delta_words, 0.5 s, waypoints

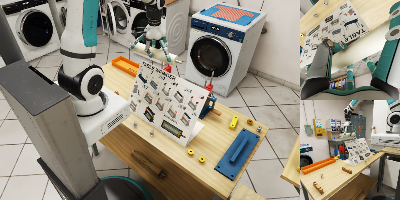R 16 544 970, -1 100 0, 58 0 82, 57, tips 0 -28 146, 111 -36 130, 24 33 150, -24 33 150, -112 -36 129. Base. Camera 879, 0 67 75, 100 1 0

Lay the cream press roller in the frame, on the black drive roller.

R right 162 down 38 away 3 cw 5 tipright 1 close 15t500509496i501500499m495492498r505492498l500500499 B500500500
